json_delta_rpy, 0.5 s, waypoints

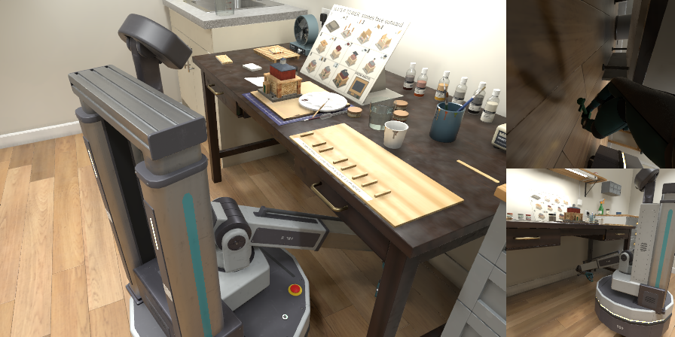R 539 -309 56, -71 15 -69, -21 -98 0, 0, tips 15 34 122, 17 59 122, 7 32 72, -8 29 65, -17 31 58. Base. Camera -417 -711 1267, 53 65 -54, 77 -64 -2

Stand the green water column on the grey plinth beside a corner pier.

{"arm": {"position": {"x": -0.2, "y": 0.1, "z": 27.8}, "rotation": {"roll": 0.0, "pitch": 0.1, "yaw": 0.0}, "grip": 0.01, "thumb": {"thumb_x": 1.3, "thumb_y": 11.3, "thumb_z": -4.2}, "index": {"index_x": 1.4, "index_y": -10.2, "index_z": -2.8}, "middle": {"middle_x": 0.0, "middle_y": 0.0, "middle_z": -0.3}, "ring": {"ring_x": -0.8, "ring_y": 0.3, "ring_z": -2.2}, "little": {"little_x": 0.4, "little_y": 0.0, "little_z": -0.4}}, "base": {"forward": 0.3, "left": 0.0, "turn_left": 0.0}}
